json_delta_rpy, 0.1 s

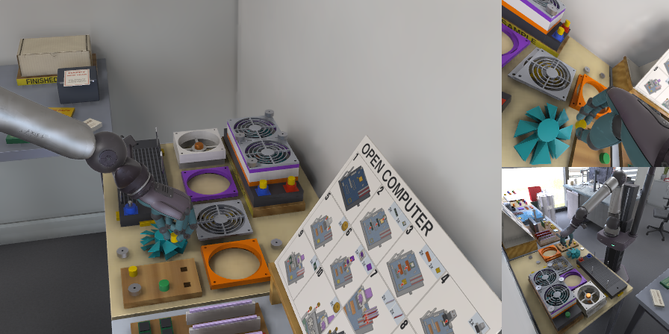R 512 -79 70, 1 0 -100, 94 -35 1, 10, tips 14 33 125, 24 57 126, 7 58 125, -9 41 58, -21 40 53. Base. Camera 245 -1001 848, 36 76 -54, 91 -41 2

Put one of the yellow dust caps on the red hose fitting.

{"arm": {"position": {"x": 1.9, "y": 21.2, "z": 4.4}, "rotation": {"roll": -0.1, "pitch": 0.2, "yaw": -0.2}, "grip": 0.00, "thumb": {"thumb_x": 0.4, "thumb_y": 1.6, "thumb_z": -0.9}, "index": {"index_x": -0.6, "index_y": -1.4, "index_z": -0.8}}}
